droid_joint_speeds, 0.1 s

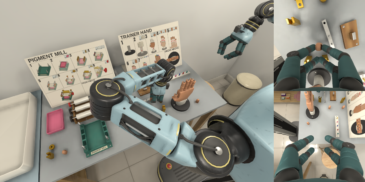R joints 90 80 -72 115 -59 87 -140, 403 -242 237, 1 50 -87, 100 -2 0, 26, tips 18 -21 131, 19 21 131, -19 21 131, -19 -21 131. L joints 103 42 -113 117 -92 78 53, 412 153 67, 4 11 -99, 93 -37 0, 11, tips 19 12 130, 19 -15 130, -19 -5 130, -19 5 130. Torso joints 667. Base. Camera 60 401 676, 57 -23 -79, -41 -91 -3

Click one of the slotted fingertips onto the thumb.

[0.00, 0.00, 0.00, 0.00, 0.00, 0.00, 0.00, 0.76, 0.000, 0.000, 0.000, 0.000, 0.000, 0.000, 0.000, 0.000, 0.000, 0.000, 0.000, 0.000, 0.10, 0.11, 0.09, 0.24, -0.01, 0.04, -1.04, 1.00, 0.000, 0.000, 0.000, 0.000, 0.000, 0.000, 0.000, 0.000, 0.000, 0.000, 0.000, 0.000, 0.000, 0.000, 0.000, 0.00]
